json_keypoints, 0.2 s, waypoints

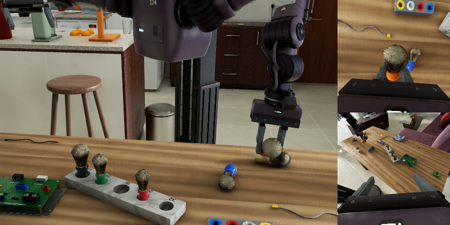R 506 -107 367, 6 78 -62, 100 -6 2, 110. L 191 582 106, 13 0 -99, 67 -74 9, 34. Base. Camera 860 1016 504, -58 -72 -37, -78 63 1
{"right": {"points": [498.2, -201.3, 441.4, 440.7, -103.4, 365.7, 570.5, -111.4, 368.5]}, "left": {"points": [175.4, 582.5, 224.6, 209.3, 562.4, 108.1, 173.0, 602.3, 103.2]}, "base": [0.0, 0.0, 0.000]}

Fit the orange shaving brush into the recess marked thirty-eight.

{"right": {"points": [497.6, -201.7, 441.5, 440.3, -103.6, 365.8, 570.0, -111.6, 368.9]}, "left": {"points": [198.4, 544.5, 223.1, 235.4, 545.9, 108.6, 222.9, 561.4, 106.5]}, "base": [0.2, -0.1, 0.000]}
